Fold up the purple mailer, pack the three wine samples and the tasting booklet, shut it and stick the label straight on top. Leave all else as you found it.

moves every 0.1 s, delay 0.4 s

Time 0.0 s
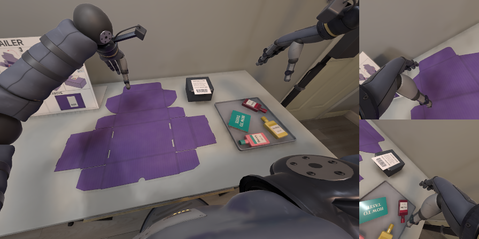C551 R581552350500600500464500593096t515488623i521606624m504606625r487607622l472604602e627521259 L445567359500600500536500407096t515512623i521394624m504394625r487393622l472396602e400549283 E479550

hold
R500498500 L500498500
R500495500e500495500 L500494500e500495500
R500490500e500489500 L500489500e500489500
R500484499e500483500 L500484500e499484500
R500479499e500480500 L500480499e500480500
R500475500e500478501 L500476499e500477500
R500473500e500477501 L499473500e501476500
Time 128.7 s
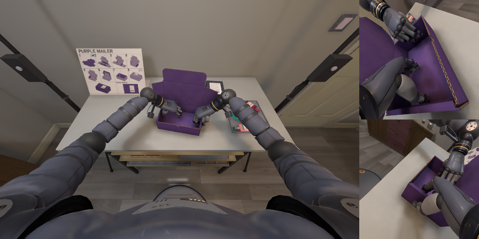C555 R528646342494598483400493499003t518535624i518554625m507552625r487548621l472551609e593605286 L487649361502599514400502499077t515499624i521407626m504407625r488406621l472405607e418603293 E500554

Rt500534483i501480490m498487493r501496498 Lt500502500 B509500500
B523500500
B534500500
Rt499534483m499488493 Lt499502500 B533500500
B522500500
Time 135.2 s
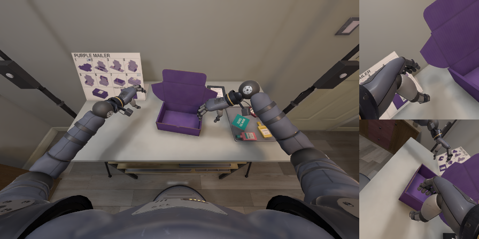C555 R535624338489599495401490513063t515508624i521585625m504586625r487586622l473588609e607600278 L444621368525586544471550418077t515499625i521407626m504407625r488406621l472405607e386604259 E500554

L500502478495519503500e499499500
L501500479496519501500e499499500
L501498481497518500500e499499500
L501495483499516499500e500499500
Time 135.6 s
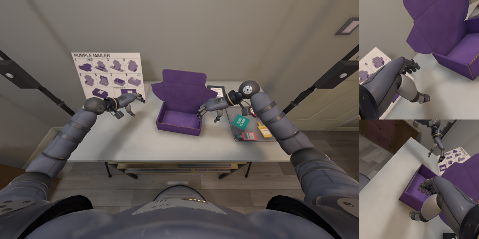C555 R535624338489599495401490513063t515508624i521585625m504586625r487586622l473588609e607600278 L441628359520595523448530420077t515499625i521407626m504407625r488406621l472405607e386604258 E500554

L501494485500514499500
L501495487500512498500
L501495490500510498500
L501496493501508498500e502502501
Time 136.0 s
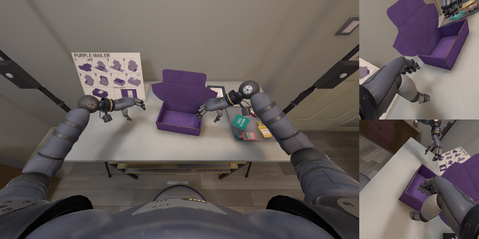C555 R535624338489599495401490513063t515508624i521585625m504586625r487586622l473588609e607600278 L441628349522597511427524436077t515499625i521407626m504407625r488406621l472405607e385604258 E500554

L501497495501505499500
L501499497500503499500
hold
hold
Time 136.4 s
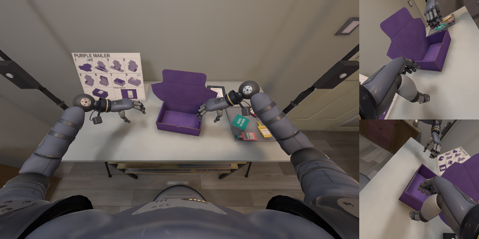C555 R535624338489599495401490513063t515508624i521585625m504586625r487586622l473588609e607600278 L442626343526596507417526451077t515499625i521407626m504407625r488406621l472405607e384603258 E500554

R523501499501499499500t500503500i500498500m500498500r500498500l500499500 L512506518501505497500
R547502497502497498500t500504500m500499500l500497500 L523513535501509494500
R558504498503496498500t500510500i500495500m500498500r500498500l500498500 L528518538501509493500
R558504498503495499500t500503500i500498500 L524521529502507495500
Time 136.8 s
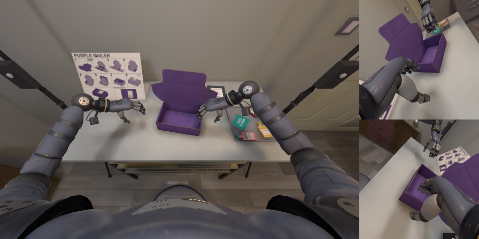C555 R535624338489599495401490513063t515508624i521585625m504586625r487586622l473588609e607600278 L442625342528596507415528456077t515499625i521407626m504407625r488406621l472405607e385604258 E500554

R555504497502495498500t500498500 L516525516501504497500
R553503496502496497500t500496500i500501500m500499500 L509528506501502499500
R551504496503496497500 L507531502
R551506497503496498500 L507529501
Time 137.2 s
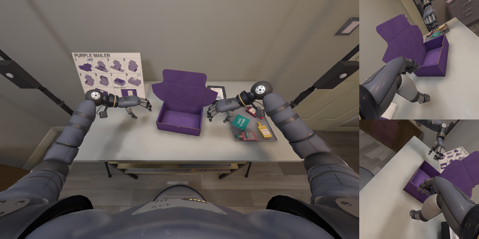C555 R551625337491600497401491509056t515512624i521583625m504584625r488584622l473585609e614596272 L449630353535593504413534465077t515499624i521407626m504407625r488406621l472405607e395607270 E500554

R550508498502496498500 L505518501
R548509498502497498500
R546509498502497498500 L499501500
R545509497502496498500 L499500499
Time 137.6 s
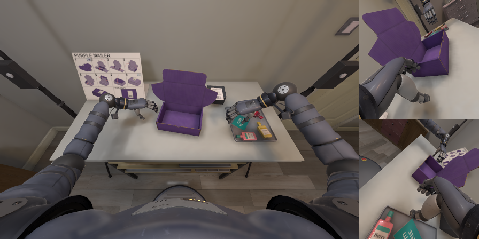C555 R575626336494600501400494502056t515511624i521582625m504583625r488584622l473585609e622591265 L455642358538592504413537469077t515499624i521407626m504407625r488406621l472405607e403610275 E500554

R545510497502496498500
R545510498503497498500
R545510498503497498500
R542509498502497498500
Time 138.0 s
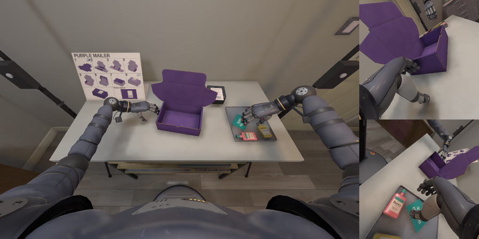C555 R596630336496600504400496497056t515511624i521582625m504583625r488584622l473585609e625587261 L456646358538592504413537469077t515499624i521407626m504407625r488406621l472405607e404611275 E500554

R525506498
R508502499500499499500
hold
hold
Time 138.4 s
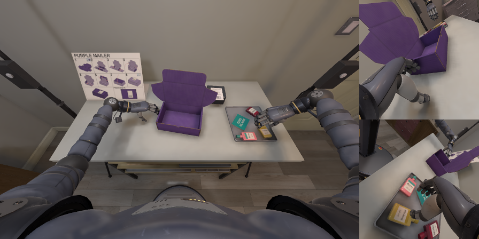C555 R615634335498600508400498491056t515511624i521582625m504583625r488584622l473585609e627585261 L456646358538592504413537469077t515499625i521407626m504407625r488406621l472405607e404611274 E500554

hold
R501516500500498500500
R502530499500497500500
R501530499
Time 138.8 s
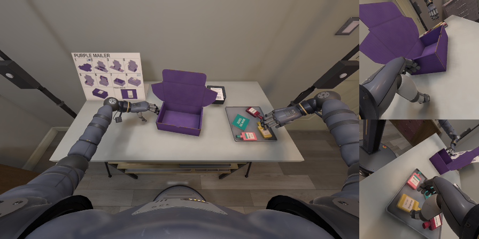C555 R622636334499600508401500489056t515511624i521582625m504583625r488584622l473585609e626584262 L456646358538592504413537469077t515499624i521407626m504407625r488406621l472405607e404611274 E500554

R500521500
R499516500
R500513500
R500508500
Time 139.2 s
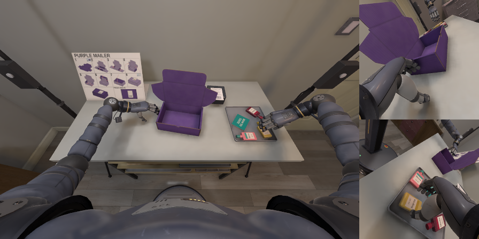C555 R622642334498600508401500487056t515511624i521582625m504583625r488584622l473585609e625586264 L456646358538592504413537469077t515499624i521407626m504407625r488406621l472405607e404611274 E500554

R500503500
hold
Rt500504500i500496500m500496500r500496500l500497500
Rt500505500i500495500m500495500r500495500l500496500
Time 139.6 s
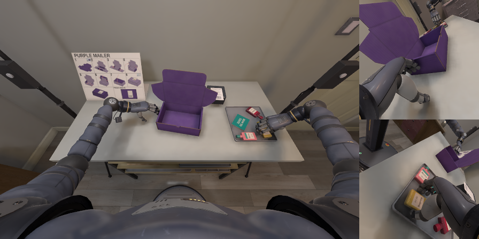C555 R622650334499600508401500487056t515511624i521582625m504583625r488584622l473585609e623589265 L456646358538592504413537469077t515499624i521407626m504407625r488406621l472405607e404611274 E500554

Rt500505500i500495500m500495500r500495500l500496500
Rt500504500i500495500m500495500r500495500l500496500
Rt500504500i500495500m500495500r500495500l500497500
Rt500499500i500499500m499500500r500495500l500496500
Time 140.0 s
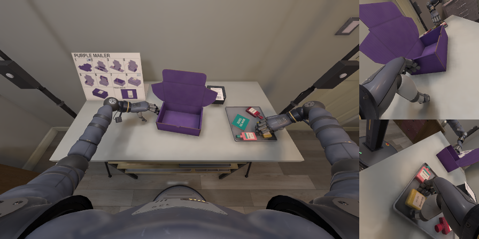C555 R622651334499600508401500487053t515513624i521581625m504581625r488582622l473584610e622589265 L456646358538592504413537469077t515499625i521407626m504407625r488406621l472405607e404611274 E500554

Rt500508499i500497500m500499500r500496500l500495500
Rt501518497i500493499m500497499r500498499
Rt501525495i499489498m500494498r500497499
hold
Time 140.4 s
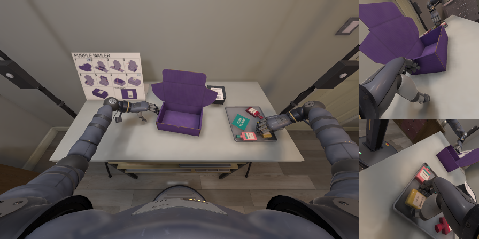C555 R622651334499600508401500487046t515515624i521576625m504576625r488576622l473579609e622589265 L456646358538592504413537469077t515499624i521407626m504407625r488406621l472405607e404611274 E500554

Rt500523495i500486498m500492499l500498500
hold
hold
R500490500m501493498
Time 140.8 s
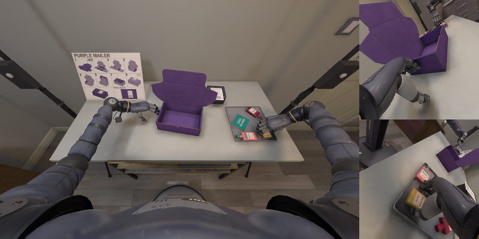C555 R622651334499600508401500487044t516518624i521576625m504576625r487576622l473574609e622589265 L456646358538592504413537469077t515499624i521407626m504407625r488406621l472405607e404611274 E500554

R499478500e508490495
R494469500e511486493
R485468500e509489490
R468476501500502500500
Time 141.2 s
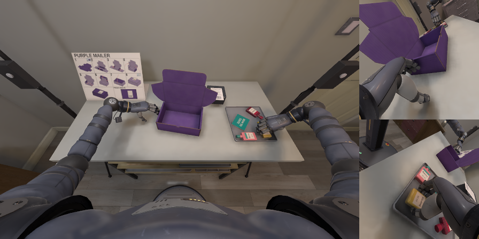C555 R622650334499600508401500487043t516517624i521576626m504576626r487576622l473573609e622589265 L456646358538592504413537469077t515499624i521407626m504407625r488406621l472405607e404611274 E500554

R453486502500503500500
R445492502500504500500
R444493502500504501500
R444493502500504501500
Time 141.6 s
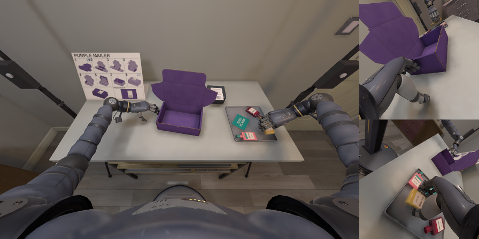C555 R618638334499600509401500487043t516517624i521576626m504576625r487575622l473573609e626585262 L456646358538592504413537469077t515499624i521407626m504407625r488406621l472405607e404611274 E500554

R444493502501504501500
R444493502501504500500
R444493502500504500500
R444493502500504501500
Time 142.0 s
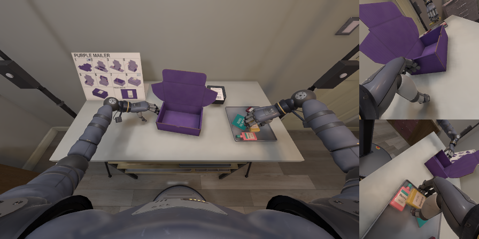C555 R595634335500600508400500493043t516517624i521576626m504576625r487575622l473573609e626587259 L456646358538592504413537469077t515499624i521407626m504407625r488406621l472405607e404611274 E500554

R444493502500504501500
R444493502500504501500
R444493502500504500500
R444494503500504500500
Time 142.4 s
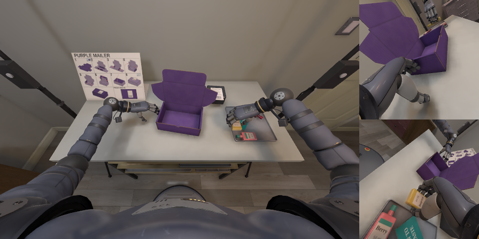C555 R571632336501600508400501499043t516517624i521576626m504576625r487575622l473573609e622592262 L456646358538592504413537469077t515499624i521407626m504407625r488406621l472405607e404611274 E500554

R445494506501504500500
R445495509501504501500
R446496511500504501500
R447498514500504500500
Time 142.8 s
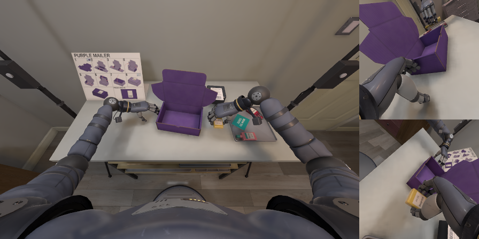C555 R546629337501600508400501505043t516517624i521576626m504576625r487575622l473573609e614598270 L456646358538593504412537469077t515499624i521407626m504407625r488406621l472405607e404611274 E500554

R447499516500503500500
R447500519501503500500
R449501520501504500500
R454506518500504501500t499524494r501497500
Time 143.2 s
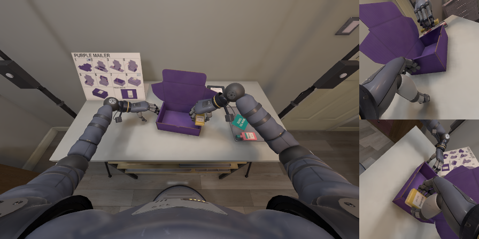C555 R523627341501600508401500511043t516517624i521576626m504576625r487575622l473573609e600603282 L456646358538593504412537469077t515499624i521407626m504407625r488406621l472405607e404611274 E500554

R461514516500503501500
R475529510
R489542504
R498544501
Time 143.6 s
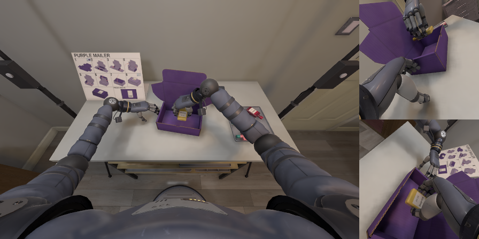C555 R501628349502600508401501516043t516517624i521576626m504576625r487576622l473573609e582604293 L456646358538592504413537469077t515499624i521407626m504407625r488406621l472405607e404611274 E500554

R501536500
R501525500
R501516500t500518497i499490498m500495499r500497499
R500507500t500506500i500497500m500498500r500499500
